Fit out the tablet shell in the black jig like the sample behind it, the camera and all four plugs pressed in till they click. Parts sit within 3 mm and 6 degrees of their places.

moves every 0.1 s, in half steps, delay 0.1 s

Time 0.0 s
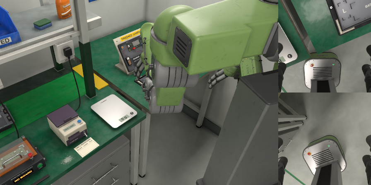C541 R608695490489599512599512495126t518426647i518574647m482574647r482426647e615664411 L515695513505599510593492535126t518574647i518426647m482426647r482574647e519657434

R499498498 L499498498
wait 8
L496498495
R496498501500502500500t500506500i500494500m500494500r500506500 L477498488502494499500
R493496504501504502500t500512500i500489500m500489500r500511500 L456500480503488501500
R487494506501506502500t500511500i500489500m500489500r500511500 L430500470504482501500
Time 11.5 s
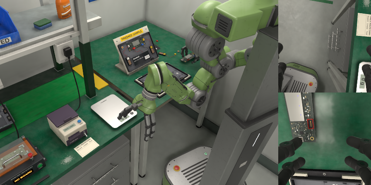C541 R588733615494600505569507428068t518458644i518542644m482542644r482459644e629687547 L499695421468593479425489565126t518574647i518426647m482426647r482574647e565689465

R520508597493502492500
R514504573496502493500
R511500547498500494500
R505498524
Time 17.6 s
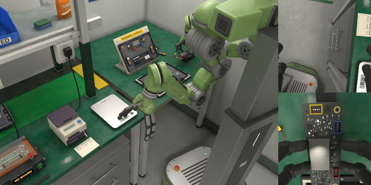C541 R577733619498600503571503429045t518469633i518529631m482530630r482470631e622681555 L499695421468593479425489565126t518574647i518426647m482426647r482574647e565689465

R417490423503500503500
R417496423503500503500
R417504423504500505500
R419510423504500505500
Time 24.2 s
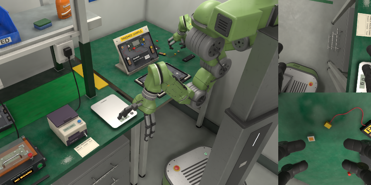C541 R568733649492594533403499478054t518466634i518535634m482535634r482465634e616677564 L499695421468593479425489565126t518574647i518426647m482426647r482574647e565689465

hold
hold
B502499501
B508497504
R500498500 B517493509
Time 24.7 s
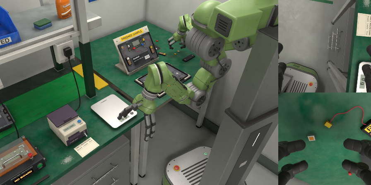C541 R568733649492594533403500477054t518466634i518535634m482535634r482465634e616677564 L499695421468593479424489565126t518574647i518426647m482426647r482574647e565689465

B526488513
B534484517
B541481521
B548479525
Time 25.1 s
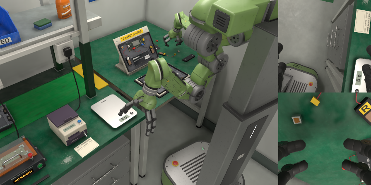C541 R559733660490594533404500473054t518466634i518535634m482535634r482465634e611677575 L500695429469593478422489561126t518574647i518426647m482426647r482574647e565689474

B552477527
B555476528
B557475529
B558475530
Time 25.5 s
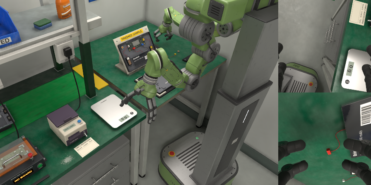C541 R538733682487594532407500464054t518466634i518535634m482535634r482465634e597677604 L500695447471593475416489554126t518574647i518426647m482426647r482574647e561689499

B557475529
B554476528
B550478525
B545480523
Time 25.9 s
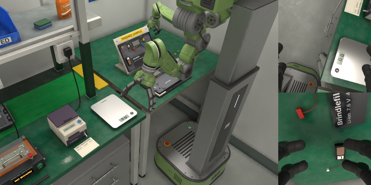C541 R518734700485594530410500457054t518466634i518535634m482535634r482465634e583677627 L500695463474592473412489547126t518574647i518426647m482426647r482574647e556689520

B538483519
B530487516
B522490511
B513494507
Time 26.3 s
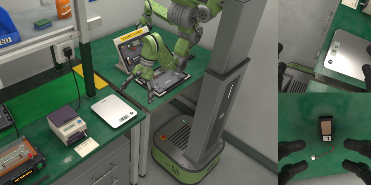C541 R505734710483594530412500452054t518466634i518535634m482535634r482465634e574677640 L499695472475592471410489542126t518574647i518426647m482426647r482574647e552689532

hold
hold
R504516492500498500500t500501499i500498498m500498498r500502498 B500500500
R505538494500496500500t500506497i500494497m500495497r500506497
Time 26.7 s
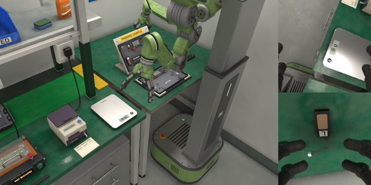C541 R504734710483594530413500451053t518466633i518535633m482534633r482466633e573677641 L499695472475593472410488542126t518574647i518426647m482426647r482574647e551689533

R506544498500496500500m500495497
R504536499500496500500t500503498i500495499m500495499r500505499
R502526499i500496499m500495499r500504499
R501518497m500496500r500503500
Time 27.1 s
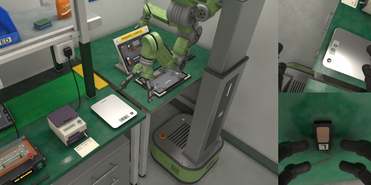C541 R504743710483594529414500449042t518471631i518528631m482528631r482472631e574678641 L499695473475593471410489542126t518574647i518426647m482426647r482574647e551689533

R503508497t500503500i500498500
Rt500505499i500497499m500498499r500503499
Rt500502500i500499500m500499500r500501500
Ri500497499m500497499r500503499
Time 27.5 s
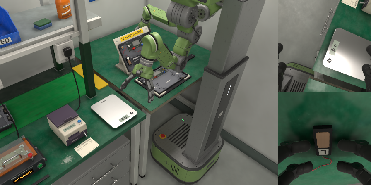C541 R505744710483594529414500449036t518474630i518526630m482526630r482475630e574678641 L499695472475593472410489542126t518574647i518426647m482426647r482574647e551689533

Rt500500501i500501501m500501501r500499501
hold
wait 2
R503498501
hold
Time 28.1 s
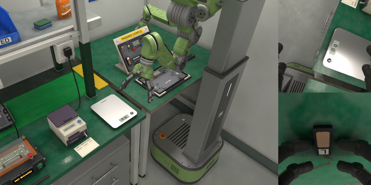C541 R505744710483594529414500449036t518474631i518526631m482526631r482474631e574678641 L499695472475593471410489542126t518574647i518426647m482426647r482574647e551689533

R502498499
hold
Rt500506500i500494500m500494500r500506500
Rt500511500i500488500m500488500r500512500
Rt500501499i500497499m500497499r500503499
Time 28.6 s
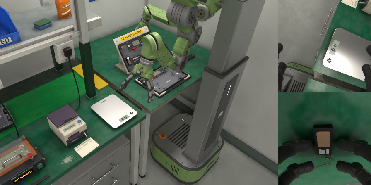C541 R505744710483594529414500449030t518478631i518524631m482523631r482477631e574678641 L499695472475593471410489542126t518574647i518426647m482426647r482574647e551689533

Rt500502498i500495497m500495497r500505497
Rt500500499i500496500m500496500r500504500
Rt500502501
Rt500498501i500501501m500499501r500501501
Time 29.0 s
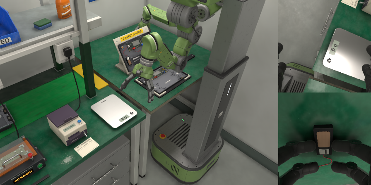C541 R505744710482594529414500449021t518481630i518517631m482516631r482484631e574678641 L499695472475593471410489542126t518574647i518426647m482426647r482574647e551689533

Rt500501499i500497497m500498498r500502498
Rt500507497i500491495m500492496r500508496
Rt500509497i500489495m500490495r500510495
hold
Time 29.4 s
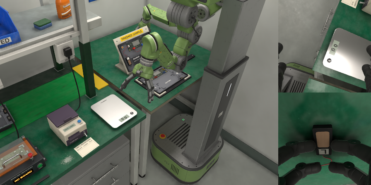C541 R505744710483594529414500449020t518481630i518517630m482511628r482489628e574678641 L499695472475593471410489542126t518574647i518426647m482426647r482574647e551689533

Ri500487494
R502494499t500508496m500498500r500502500
R502484499i500488494m500499500r500501500
R500468500t500507496i500490496m500500501r500500501
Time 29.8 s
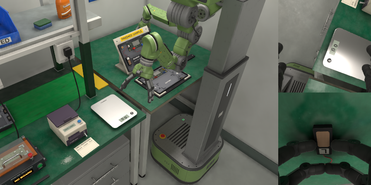C541 R505742710482594529414500449020t518481632i518517631m482507627r482493627e574678641 L499695472475593471410489542126t518574647i518426647m482426647r482574647e551689533

R502448499t500506496i500492496m500502501r500498501
R502426499t500504497i500493497m500504502r500496502
R502404499t500503498i500494498m500504502r500496502
R513402488i500495498m500504502r500496502
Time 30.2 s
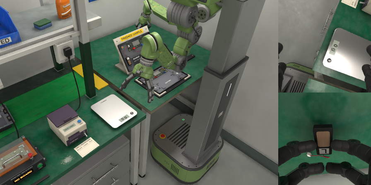C541 R505728710482594530414500449020t518481631i518517631m482510628r482490628e574677641 L499695472475593471410489542126t518574647i518426647m482426647r482574647e551689533

R537420463
R559446442m500501500r500499500
R574470429t500504498i500493497m500499499r500501499
R579484423t500505497i500492496m500497498r500503498
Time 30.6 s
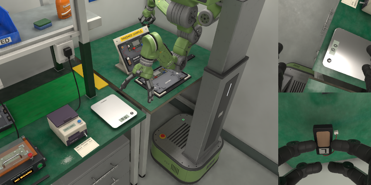C541 R513715701482594530414499449020t518481631i518517631m482512629r482488629e578681637 L499695472475593471410489542126t518574647i518426647m482426647r482574647e551689533

R575490426t500506497i500491495m500496498r500504498
R561492441t500507497i500490495
R544496459
R526498475t500506497
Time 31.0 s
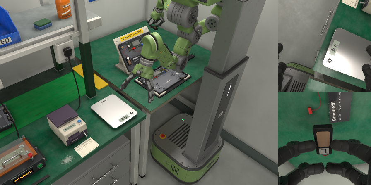C541 R527713688482594530414499449020t518481631i518517631m482508627r482492627e590689626 L499695472475593471410489542126t518574647i518426647m482426647r482574647e551689533

Ri500491496r500500501
R503500497t500505497i500492496m500501501r500499501
Ri500493496m500502501r500498501
Rt500504498i500494497m500503502r500497501
